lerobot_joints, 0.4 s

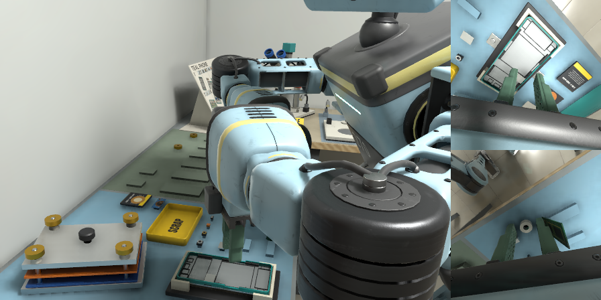R joints 121 4 -107 122 -100 76 -31, 290 23 774, 1 -1 -100, 49 87 0, 33. L joints 119 52 -90 130 -92 89 -85, 395 199 850, -1 0 -100, -29 96 0, 27. Torso joints 343. Base. Camera 409 729 1221, 1 -94 -35, -100 -2 3
{"right_j1.pos": 121.0, "right_j2.pos": 4.3, "right_j3.pos": -107.2, "right_j4.pos": 122.3, "right_j5.pos": -99.9, "right_j6.pos": 76.4, "right_j7.pos": -31.5, "right_grip.pos": 30, "left_j1.pos": 118.8, "left_j2.pos": 51.7, "left_j3.pos": -90.1, "left_j4.pos": 130.0, "left_j5.pos": -92.4, "left_j6.pos": 89.3, "left_j7.pos": -85.1, "left_grip.pos": 25, "t1.pos": 342.6, "forward.pos": 0.0, "left.pos": 0.0, "turn_left.pos": 0.0}

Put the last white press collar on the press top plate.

{"right_j1.pos": 120.9, "right_j2.pos": 4.3, "right_j3.pos": -107.3, "right_j4.pos": 122.2, "right_j5.pos": -100.0, "right_j6.pos": 76.3, "right_j7.pos": -31.7, "right_grip.pos": 11, "left_j1.pos": 118.8, "left_j2.pos": 51.7, "left_j3.pos": -90.1, "left_j4.pos": 130.0, "left_j5.pos": -92.4, "left_j6.pos": 89.3, "left_j7.pos": -85.1, "left_grip.pos": 25, "t1.pos": 342.6, "forward.pos": 0.0, "left.pos": 0.0, "turn_left.pos": 0.0}
